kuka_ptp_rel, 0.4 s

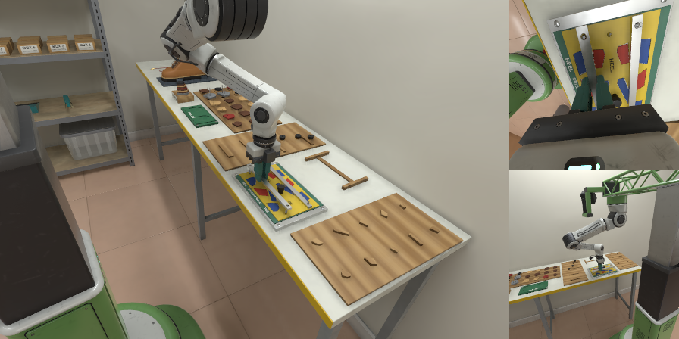R joints -87 75 137 131 -45 -68 36, 493 76 907, 0 0 -100, 99 -10 0, 14. Torso joints 596. Base. Camera 20 -512 1450, 50 66 -57, 82 -57 5

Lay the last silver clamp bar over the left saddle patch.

PTP_REL {A1 0.04, A2 -0.53, A3 0.87, A4 -0.87, A5 0.83, A6 0.63, A7 0.25}
GRIP(0.2)
